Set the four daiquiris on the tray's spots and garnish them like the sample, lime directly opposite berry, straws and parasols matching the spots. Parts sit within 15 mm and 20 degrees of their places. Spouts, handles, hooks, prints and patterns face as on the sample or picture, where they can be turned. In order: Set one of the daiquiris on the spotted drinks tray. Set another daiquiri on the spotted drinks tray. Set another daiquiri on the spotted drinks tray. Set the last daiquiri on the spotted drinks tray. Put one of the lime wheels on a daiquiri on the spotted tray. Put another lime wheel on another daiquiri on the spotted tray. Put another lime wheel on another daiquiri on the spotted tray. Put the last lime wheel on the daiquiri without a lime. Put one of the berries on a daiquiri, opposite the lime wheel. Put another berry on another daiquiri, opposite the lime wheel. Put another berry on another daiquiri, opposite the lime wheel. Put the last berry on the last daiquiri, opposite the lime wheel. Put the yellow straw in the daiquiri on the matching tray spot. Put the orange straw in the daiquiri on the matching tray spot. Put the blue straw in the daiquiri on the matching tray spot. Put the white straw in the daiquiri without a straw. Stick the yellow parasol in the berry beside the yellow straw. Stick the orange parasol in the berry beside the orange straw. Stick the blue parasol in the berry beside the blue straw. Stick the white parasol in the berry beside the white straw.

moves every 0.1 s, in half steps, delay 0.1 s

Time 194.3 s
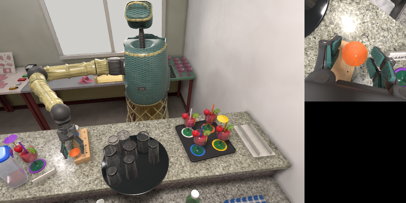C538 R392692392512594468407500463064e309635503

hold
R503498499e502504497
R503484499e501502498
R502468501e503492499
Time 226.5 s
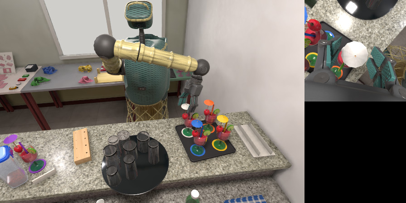C538 R546655440473594480448504585071e445573456

R502450515e494482513
R502446534e496474521
R505446561e499466528
R505454576e507452542
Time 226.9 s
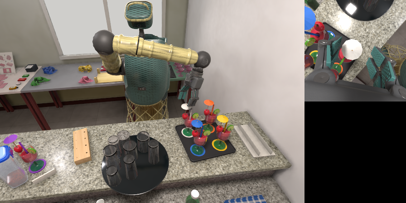C538 R546645443474594480448504586071e444569459

R505464576e511438558
R505480564
R504496543
R501504522
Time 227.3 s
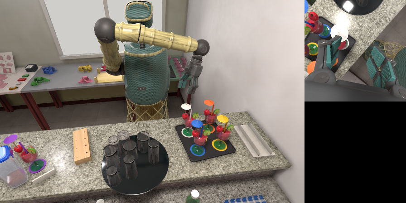C538 R548637460474594479448504585071e445558469

hold
hold
hold
R502500501
